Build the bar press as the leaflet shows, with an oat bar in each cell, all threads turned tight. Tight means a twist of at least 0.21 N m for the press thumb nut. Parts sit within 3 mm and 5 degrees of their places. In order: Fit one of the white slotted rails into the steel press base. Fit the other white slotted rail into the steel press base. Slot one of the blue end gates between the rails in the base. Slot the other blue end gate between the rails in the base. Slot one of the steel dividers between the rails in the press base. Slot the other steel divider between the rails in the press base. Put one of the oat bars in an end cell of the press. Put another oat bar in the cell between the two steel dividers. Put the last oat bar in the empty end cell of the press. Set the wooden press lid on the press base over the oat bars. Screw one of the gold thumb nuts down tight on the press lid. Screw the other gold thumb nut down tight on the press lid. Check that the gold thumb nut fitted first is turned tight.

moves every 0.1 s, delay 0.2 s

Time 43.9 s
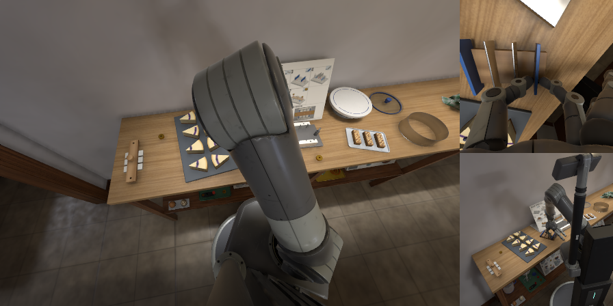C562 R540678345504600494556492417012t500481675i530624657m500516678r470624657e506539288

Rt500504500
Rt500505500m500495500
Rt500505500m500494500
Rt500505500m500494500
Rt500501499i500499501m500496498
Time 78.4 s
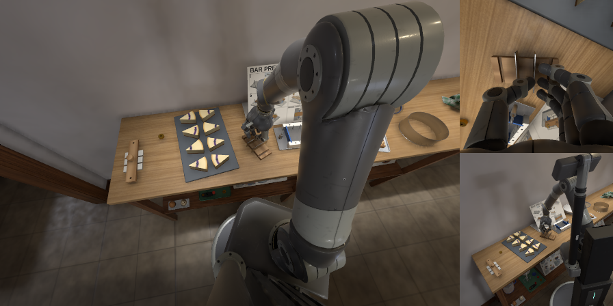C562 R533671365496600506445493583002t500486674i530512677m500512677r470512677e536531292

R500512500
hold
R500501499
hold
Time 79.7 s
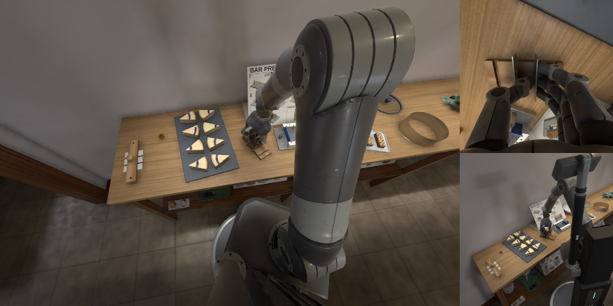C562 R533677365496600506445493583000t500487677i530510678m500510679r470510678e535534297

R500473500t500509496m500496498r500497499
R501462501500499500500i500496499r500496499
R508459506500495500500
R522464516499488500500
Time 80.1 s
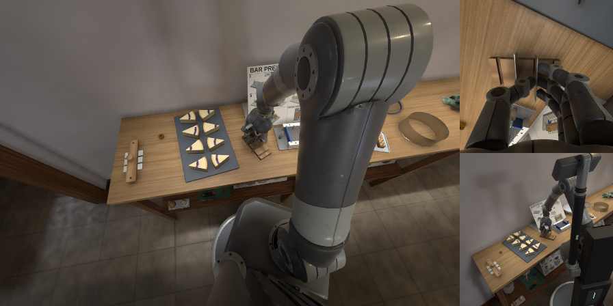C562 R533671365496600506445493583000t500488676i530510677m500510678r470511678e536531293

R534474526499482500500
R542486532499477501500
R547493530499474501500
R549496523500472501500
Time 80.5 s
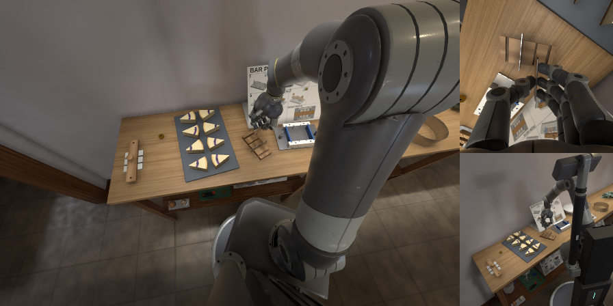C562 R541656372495600505432493573000t500488676i530510678m500510678r470510678e541528289

R549496512501472502500e522507514
R548496500501472502500e522503506
R547498490502471502500e523501499
R545501482502472502500
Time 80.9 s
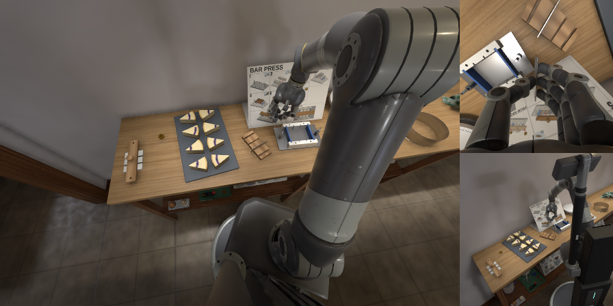C562 R562654381492600501408492539000t500488676i530510678m500510678r470510678e551533298

R539507479501476502500
R527517484501483501500
R516526491501489500500
R506528497
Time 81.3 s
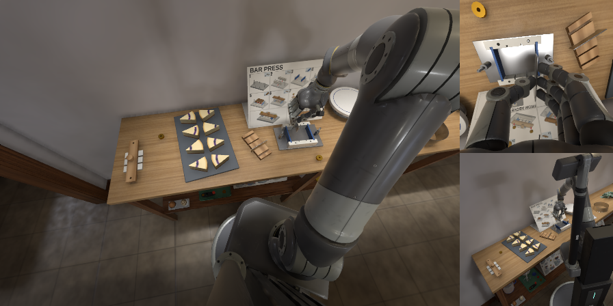C562 R581654375488599500401488499000t500488676i530510678m500510678r470510678e561533297

R501521499
R500510500
hold
R500499500500500500500
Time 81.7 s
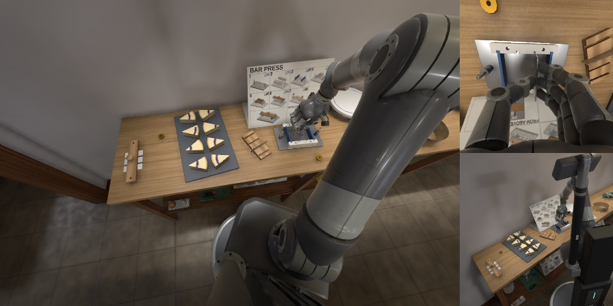C562 R585665372488599499401488489000t500488676i530510678m500510678r470510678e565536300

hold
hold
R500500500498500500500
R501500500496500499500
R501501501495500499500
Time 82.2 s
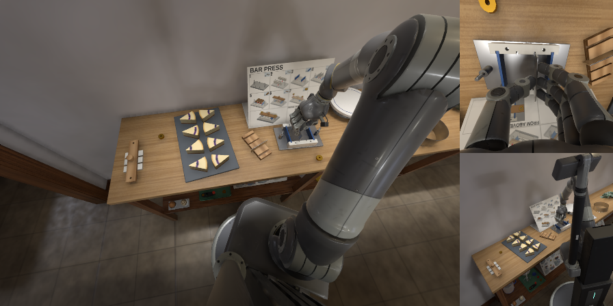C562 R586666373488599499401488489000t500488676i530510678m500510678r470510678e565536301

R500502501495501499500
R500505501
R500508500499500500500
R500506501
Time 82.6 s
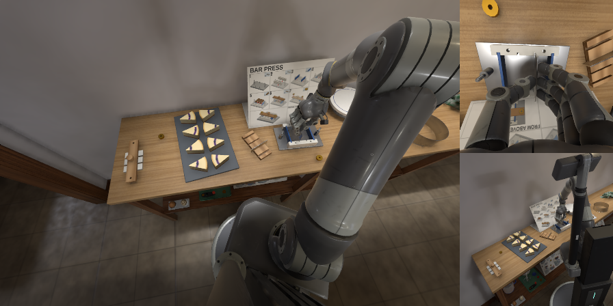C562 R586666373489599492401488491000t500488676i530510678m500510678r470510678e565539304

R500503502501500500500
R500503500503500500500
R500504498505500501500
R501505498506500501500
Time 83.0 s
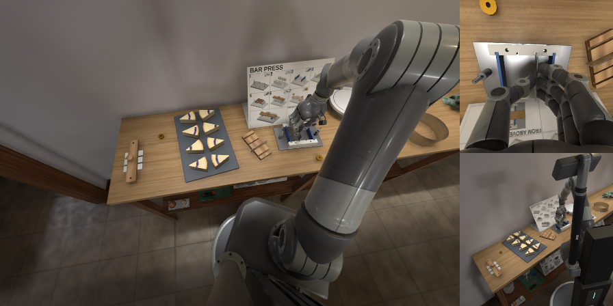C562 R586669373489599492401488491000t500488676i530510678m500510678r470510678e565540306

R501506498505500500500
hold
R500501499
hold
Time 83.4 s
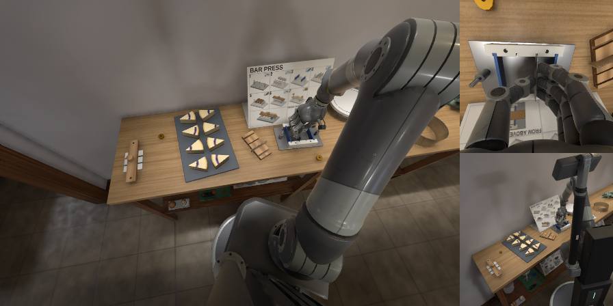C562 R586671373488599499401488490000t500488676i530510678m500510678r470510678e566539304

hold
R500507500
R500513500
R500512499
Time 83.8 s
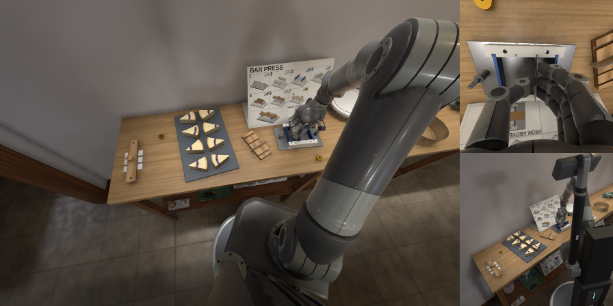C562 R586672373488599500401488490000t500488676i530510678m500510678r470510678e566538303

R500506500
hold
R500500500
hold
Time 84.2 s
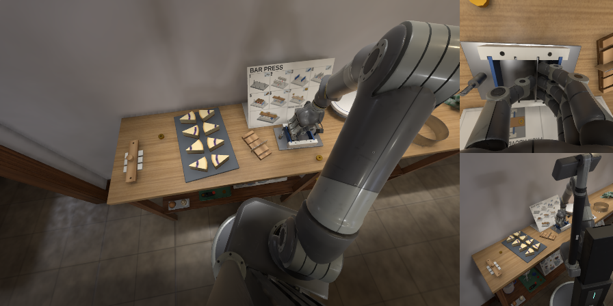C562 R586676372488599500401488490000t500488676i530510678m500510678r470510678e567540305

hold
Rt500504499i500498499m500498499r500498499
Rt500501500i500499500m500499500r500499500
Rt500498500i500502500m500502500r500502500
R500499500t500497500i500503500m500503500r500503500
R500489500t500496500i500504500m500504500r500504500
R500475500t500496500i500504500m500504500r500504500
R500462499
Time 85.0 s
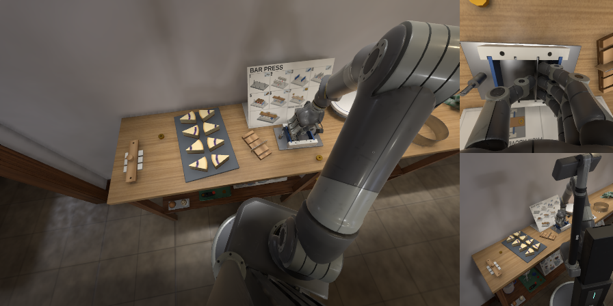C562 R586676373488599500401488490002t500486676i530511678m500511678r470511678e567540305

R498457497i500502500m500502500
R487469491500501499500
R474487487501505498500
R461507496500515498500e478494495
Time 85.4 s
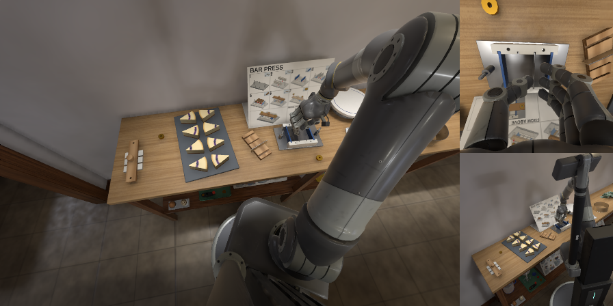C562 R586661372488599500401488490010t500482676i530515678m500515678r470515678e565534298

R453520508499525499500e476503512
R451526515498529499500e476509519
R453523516498530499500e475510519
R455518511499530500500e474508514
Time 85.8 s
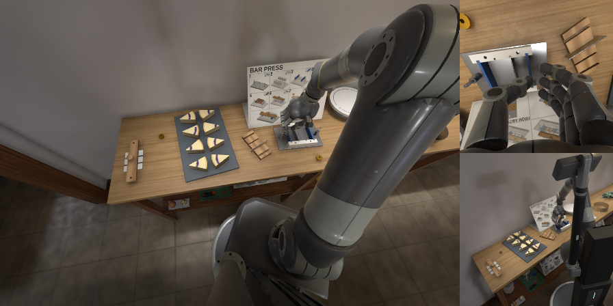C562 R573661370491600503401491506011t500482676i530516678m500516678r470516678e556531295

R454515501499530501500
R461499490500530500500
R468486476500528500500
R477477463500523500500
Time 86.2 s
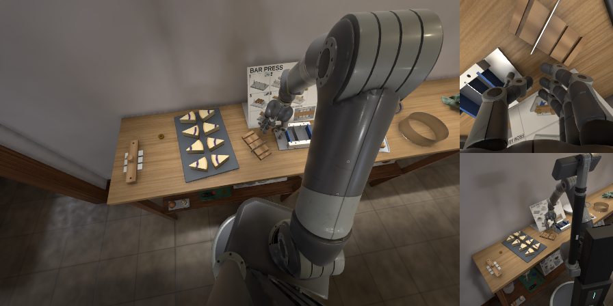C562 R550671375493600503416493554011t500482676i530516678m500516678r470516678e545535301

R486477458500517500500
R493495468500511500500
R497513482499506500500
R498514494
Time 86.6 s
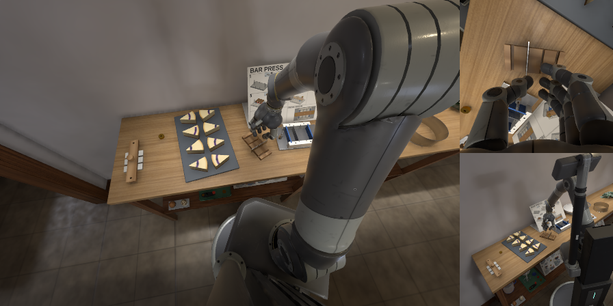C562 R539663362495600506441492580011t500482676i530516678m500516678r470516678e540527285

R500505499
R501500498
hold
R499502501
